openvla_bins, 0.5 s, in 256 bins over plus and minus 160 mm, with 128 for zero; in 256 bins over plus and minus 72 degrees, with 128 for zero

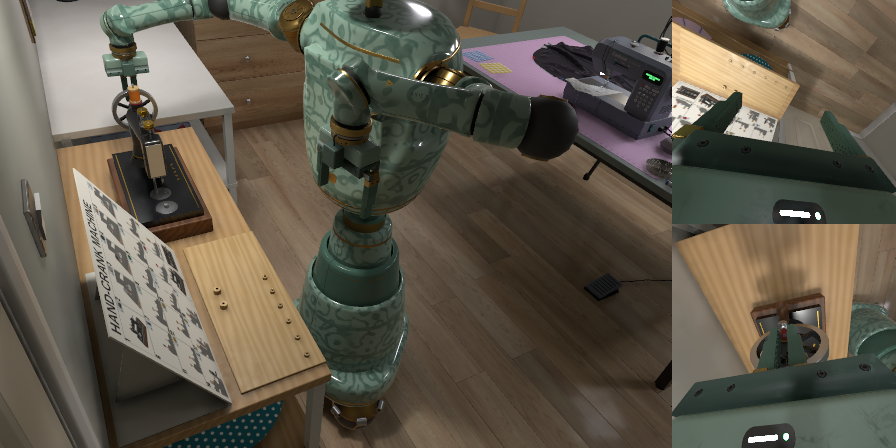R -590 -369 1505, -8 78 62, 89 -23 40, 11. L 14 -54 950, -7 77 63, 64 52 -56, 110. Base. Camera 940, 7 -77 -63

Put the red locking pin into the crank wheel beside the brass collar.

128 122 124 128 128 128 55 128 128 128 128 128 128 255 128 128 128
